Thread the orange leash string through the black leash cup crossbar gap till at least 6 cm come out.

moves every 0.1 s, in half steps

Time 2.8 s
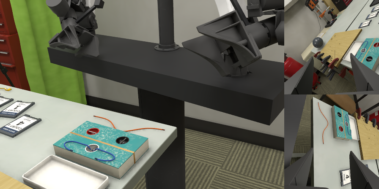C525 R455566463527557422447441439075 L519545394410515459478565573075

hold
L497510499492506490500
L493526494479516474494
L485542495463532459500
L475552497449548445496
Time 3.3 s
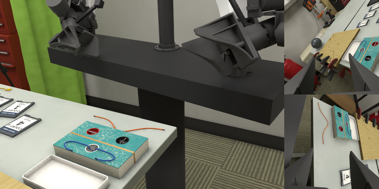C525 R455566463527557422447441439075 L518547395409518463484567572069

L470558495437558437500
L465562495428564437496
L465568495425566438500
L465572493423568441495
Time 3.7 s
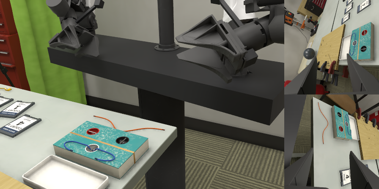C525 R455566463527557422447441439075 L512552396407532485520582553061

L465574489421568446500
L462576487420568449496
L462576486419568451500
L462578486418570454495
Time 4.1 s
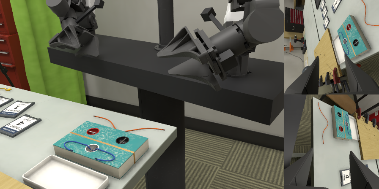C525 R455566463527557422447441439075 L506561398413549503549586515052

L463576485417570456500
L463576485418570458495
L464572487417572461500
L465570489416572464496
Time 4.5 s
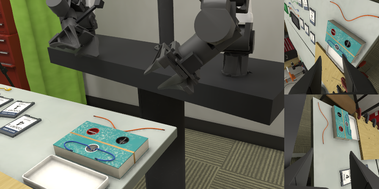C525 R455566463527557422447441439075 L499570400426566512561574471042

L469566487416574465500
L472564490416574465495
L474558489417574467500
L476552488417574467495
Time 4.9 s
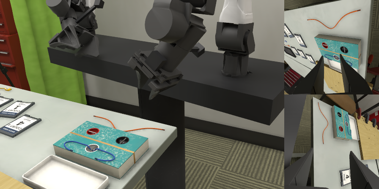C525 R455566463527557422447441439075 L494579403440579513552550431033

L479548491420572468500
L484546498425570466497
L490552506438562461500
L493560514453552450500
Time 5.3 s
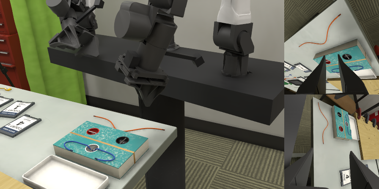C525 R455566463527557422447441439075 L492586408456590506529520406025

L491564515464540445500
L487564516471532447497
L490554513476526454500
L495542509482522462500
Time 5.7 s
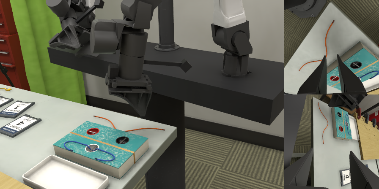C525 R455566463527557422447441439075 L489595412478597500514503401022

L499528503487516473500
L499516498490512480500
L501510497
hold
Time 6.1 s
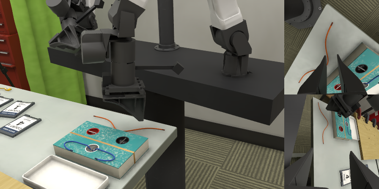C525 R455566463527557422447441439075 L488599413487599497509498400022

L502504499495506493500
hold
hold
L493508505501506497500
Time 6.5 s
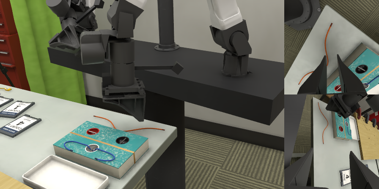C525 R455566463527557422447441439075 L488599413488599496508497400022

L483518511504508500500
L480528519508510499500
L480536524509512496497
L478538526509512496500
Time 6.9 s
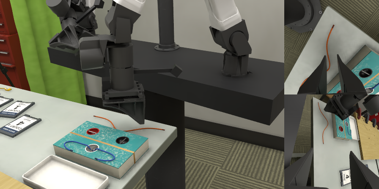C525 R455566463527557422447441439075 L488602414491600498506499400022

L479536522
L489534520506508498500
L505534517505504496500
L510532513
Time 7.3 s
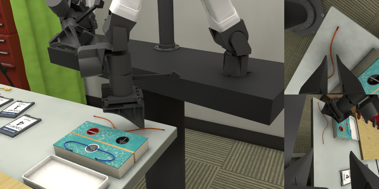C525 R455566463527557422447441439075 L488606416494600500504501400019

L509530511503502497500
L511530511
L511530511503502497497
L511526511503502497500
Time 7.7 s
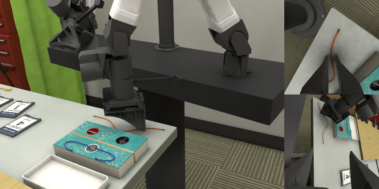C525 R455566463527557422447441439075 L489609417495600501504501400016

hold
L508518510503502497497
hold
L508518510503502497497
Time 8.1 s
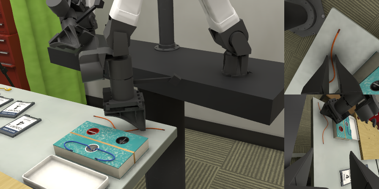C525 R455566463527557422447441439075 L489609417495600501504501400012

hold
L508518510503502497497
hold
L508518510503502497497
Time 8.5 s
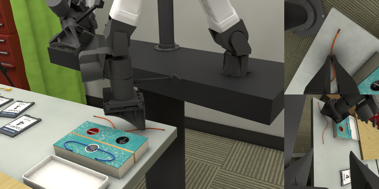C525 R455566463527557422447441439075 L489609417495600501504501400002

hold
L508518510503502497497
hold
hold
L495492504506508510500
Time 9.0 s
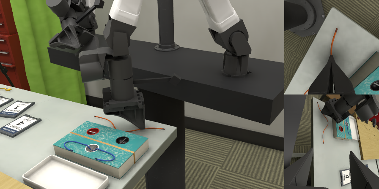C525 R455566463527557422447441439075 L489609417495600501504501400000

L483466501510516524500
L477438501513524538500
L474410500515528548500
L470394495518530553500
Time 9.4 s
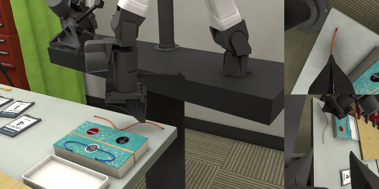C525 R455566463527557422447441439075 L489602417484599506497505400000

L471394493517530556500
L463406489516532558500
L455420486514534559500
L445436482515536561500
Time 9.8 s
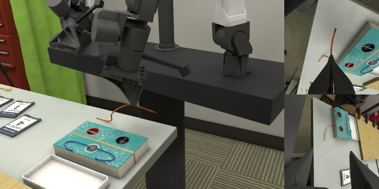C525 R455566463527557422447441439075 L484588414460591514485508402000

L434448477513536562500
L428464473514536559500
L425476470515536557500
L425478470515538557500
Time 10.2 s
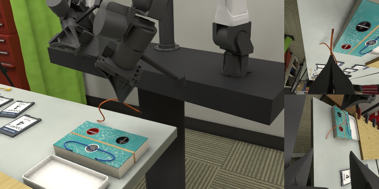C525 R455566463527557422447441439075 L476584409442578524471508405000

L428480472515538557500
L426472468514536559500
L423460465512534564500
L425462460511530563500
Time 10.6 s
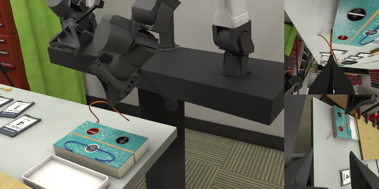C525 R455566463527557422447441439075 L470583405432563537459509409000

L437474457510526554500
L464496470508520540500
L489514485508514525500
L503518497506510515500
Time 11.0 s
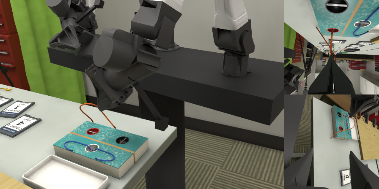C525 R455566463527557422447441439075 L466584400426551544452506413000

L507518501
hold
hold
hold
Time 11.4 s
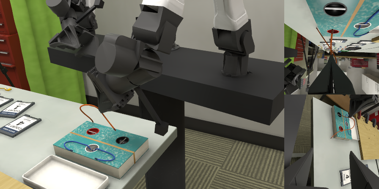C525 R455566463527557422447441439075 L466584400426549546450505414000

hold
L507514501
L510522498
L511526495
L513530495
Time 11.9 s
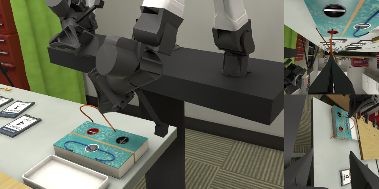C525 R455566463527557422447441439075 L467585400426549546450505414000

L513528495
L510526498
L508524499
L509526501
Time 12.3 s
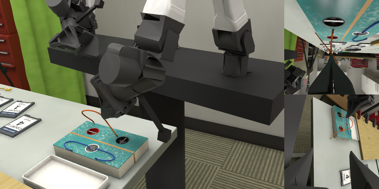C525 R455566463527557422447441439075 L468588399426549546450506414000

L511524500
L513524501
L519524499502502499500
L522524495503502497500
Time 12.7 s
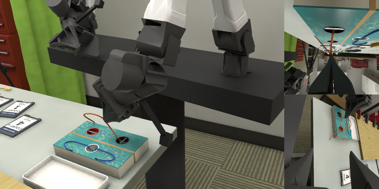C525 R455566463527557422447441439075 L469591398426549546450506414000

L522528484497500493500
L520528474490500487500
L513514473481502486500
L503500471473504487500
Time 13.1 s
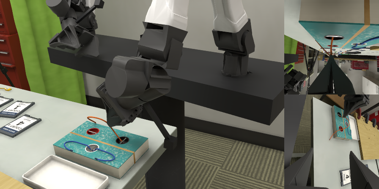C525 R455566463527557422447441439075 L471593397428552546449505414000

L501496471469504487500
L505500476470506484500
L507500480469506483500
L507502480471506482500
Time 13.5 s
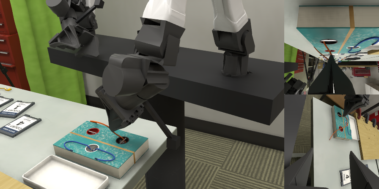C525 R455566463527557422447441439075 L472595395432561541448500414000

L505504481471506482500
L506504482472506484500
L503502486474506485500
L499500487478506488500
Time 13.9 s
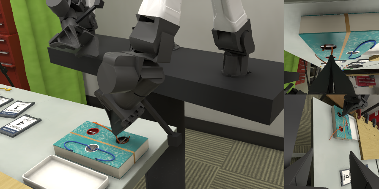C525 R455566463527557422447441439075 L473597394438570537446497416000

hold
hold
hold
hold
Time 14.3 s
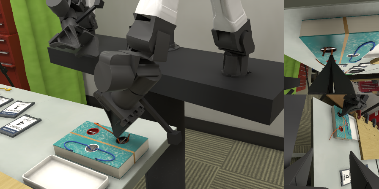C525 R455566463527557422447441439075 L474598393442574534445495417000

L492486492
hold
hold
hold
hold
